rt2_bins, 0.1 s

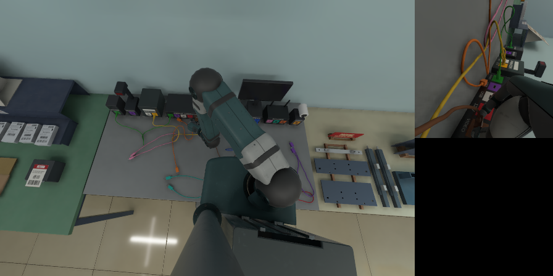R 425 313 42, 82 1 -57, -2 100 0, 6, tips 11 32 124, 16 61 125, 7 45 63. Base. Head 9 69. Camera -5 181 903, 36 5 -93, 15 -99 0

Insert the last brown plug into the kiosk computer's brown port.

0 129 128 128 128 128 128 255 128 128 128 128 128 128 128 128 128 128 128 128 128 128
